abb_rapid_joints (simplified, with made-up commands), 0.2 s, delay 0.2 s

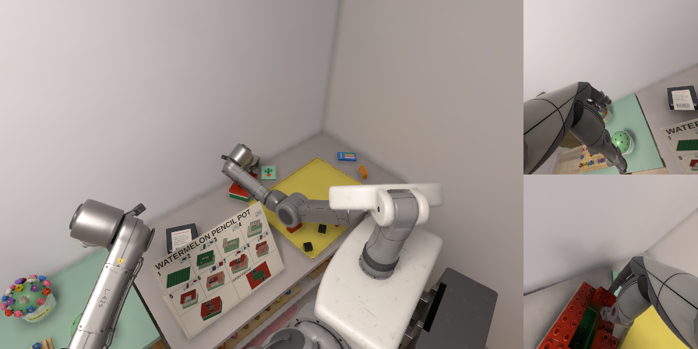R joints 51 8 19 48 -38 -83 68, 766 -431 872, -1 1 -100, 28 -96 -1, 17, tips 15 27 134, 16 71 135, 7 49 68, -11 47 60. L joints 62 70 -29 124 71 -98 59, 607 297 1237, 0 0 -100, -100 0 0, 104, tips 9 10 133, 25 -112 135, 6 -113 135, -11 -113 131. Torso joints 762. Base. Camera 17 417 1913, 46 -57 -68, -79 -62 -1
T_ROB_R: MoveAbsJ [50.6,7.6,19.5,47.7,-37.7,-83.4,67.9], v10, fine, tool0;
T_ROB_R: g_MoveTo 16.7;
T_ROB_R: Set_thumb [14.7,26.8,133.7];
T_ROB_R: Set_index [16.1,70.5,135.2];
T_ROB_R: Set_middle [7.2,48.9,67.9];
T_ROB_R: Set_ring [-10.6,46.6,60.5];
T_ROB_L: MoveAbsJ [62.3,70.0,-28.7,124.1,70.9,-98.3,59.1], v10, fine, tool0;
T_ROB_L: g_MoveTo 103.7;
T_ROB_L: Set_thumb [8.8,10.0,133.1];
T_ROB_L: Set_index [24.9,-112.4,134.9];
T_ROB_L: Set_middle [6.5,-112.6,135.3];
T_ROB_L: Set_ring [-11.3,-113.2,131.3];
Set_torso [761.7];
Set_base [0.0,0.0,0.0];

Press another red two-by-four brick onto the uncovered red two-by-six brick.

T_ROB_R: MoveAbsJ [50.3,7.4,19.5,48.6,-37.9,-83.8,67.7], v20, fine, tool0;
T_ROB_R: g_MoveTo 20.3;
T_ROB_R: Set_thumb [14.5,23.6,133.8];
T_ROB_R: Set_index [16.1,74.2,135.2];
T_ROB_R: Set_middle [7.1,48.6,68.0];
T_ROB_R: Set_ring [-10.6,45.9,60.6];
T_ROB_L: MoveAbsJ [62.2,70.2,-28.4,124.4,71.1,-98.3,59.3], v20, fine, tool0;
Set_base [0.1,-0.1,0.0];
